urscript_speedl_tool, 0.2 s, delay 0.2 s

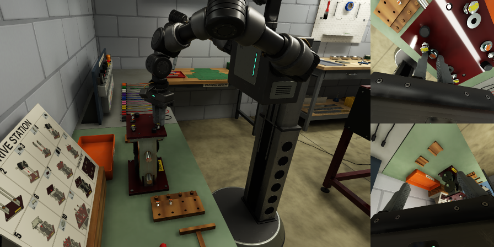R -107 271 1297, -15 88 -45, 95 0 -31, 100. L -84 367 776, 0 100 0, -75 0 66, 20. Camera 1394, 2 43 90, 100 -4 0

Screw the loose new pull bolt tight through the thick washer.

speedl(in_tool([0.000, 0.000, 0.000, 0.00, 0.00, 0.00]), a=5) # right
rq_move(24) # right
speedl(in_tool([0.001, 0.013, 0.001, 0.00, 0.00, -2.18]), a=5) # left
rq_move(209) # left
